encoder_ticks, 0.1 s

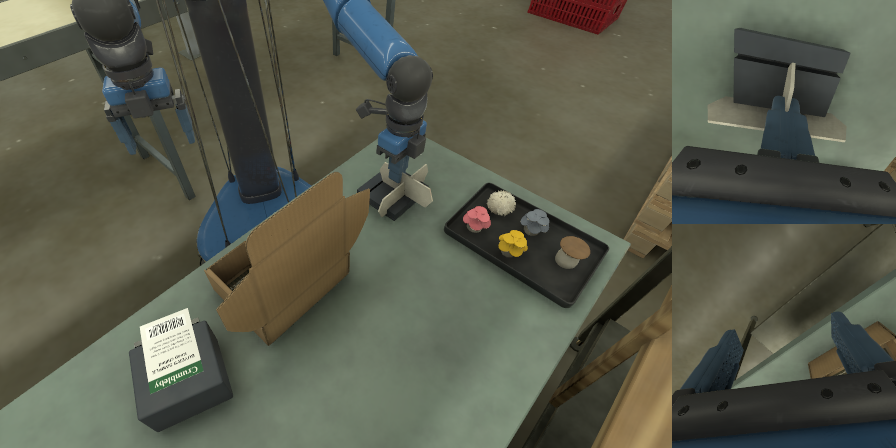R joints -9 7 106 0 -113 9, 464 -156 1021, 0 0 -100, 0 100 0, 94. L joints 9 21 63 0 -83 21, 549 289 886, 0 0 -100, -49 87 0, 2. Torso joints 845. Base. Camera 1118 -2 1476, -62 17 -77, 28 96 -2
1947,2129,3255,2048,760,2149,94,2148,2284,2760,2045,1099,2282,2,845,0,0,2048

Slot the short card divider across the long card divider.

1947,2129,3254,2048,760,2149,94,2149,2286,2755,2048,1101,2281,3,845,0,0,2048
